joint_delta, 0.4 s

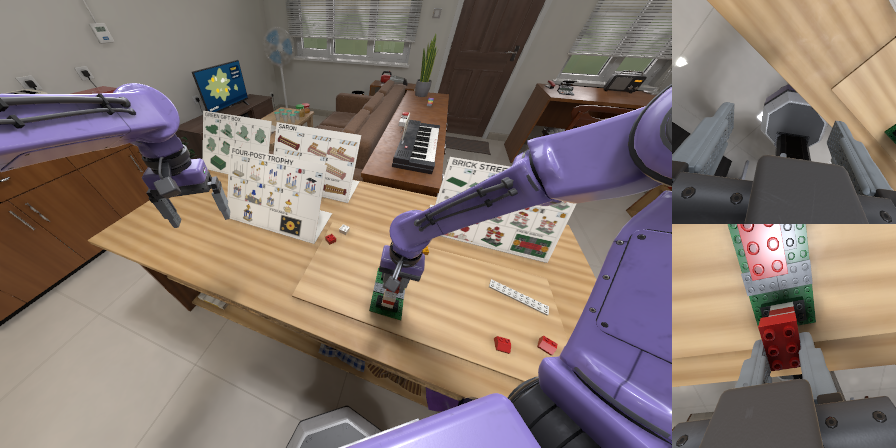R joints 157 18 6 129 -26 -39 72, 393 -248 137, 0 0 -100, -53 -85 0, 31. L joints 149 8 21 77 9 -90 45, 560 177 335, 0 0 -100, 0 -100 0, 94. Torso joints 712. Base. Camera 129 -21 671, 69 -18 -70, -25 -97 0

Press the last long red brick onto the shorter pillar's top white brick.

R475494501495491519499470 L499500500499500500500500 B500500500
